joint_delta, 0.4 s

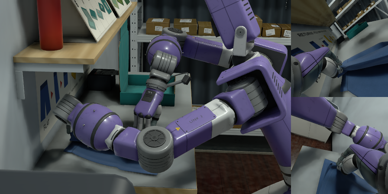R joints 138 -3 -89 102 -97 59 -146, 363 229 104, 0 -6 -100, 25 97 -6, 0, tips 14 47 121, 21 57 125, 2 55 124, -12 52 122. L joints 97 49 -49 78 112 -64 -58, 627 191 61, 19 -31 -93, -32 88 -36, 0, tips 16 -45 122, 23 -59 126, 4 -55 125, -12 -50 122. Torso joints 275. Base. Camera 10 1414 655, 28 -90 -33, -95 -30 1

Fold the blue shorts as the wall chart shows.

R471450466460461478506500t507533478i499475488m502489494r500500500 L480504510480515495465500t505465478i496528486m500512493r500499500 B500500500
